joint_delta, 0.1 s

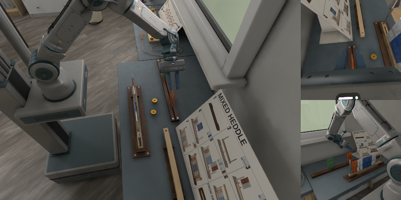R joints -6 41 -5 93 -52 63 -54, 610 -141 154, -2 -74 -67, -100 4 0, 22. Torso joints 430. Camera 409 -678 790, 10 60 -79, 98 -18 -1

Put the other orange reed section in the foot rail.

R498521497503493484521500
